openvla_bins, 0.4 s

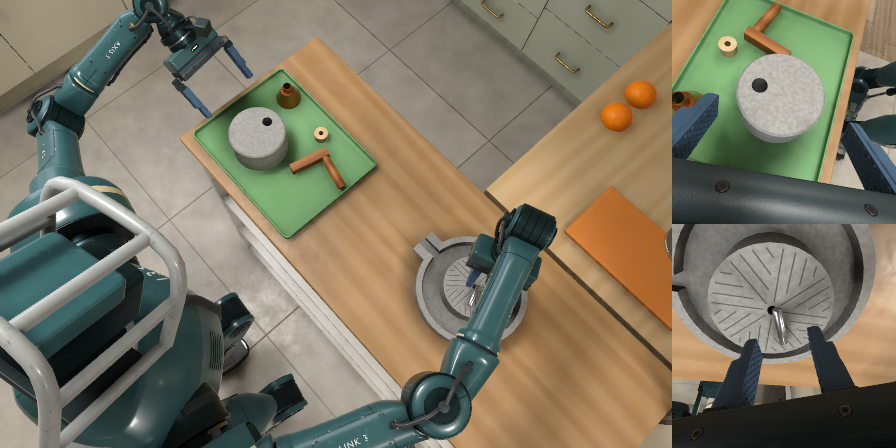R 277 115 987, -10 52 85, 91 39 -13, 42. L -222 -268 1075, 54 65 53, -63 73 -25, 110. Base. Camera 1971, 1 -32 -95

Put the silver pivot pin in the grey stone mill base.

129 126 129 128 132 139 104 128 128 128 128 128 128 255 128 128 128
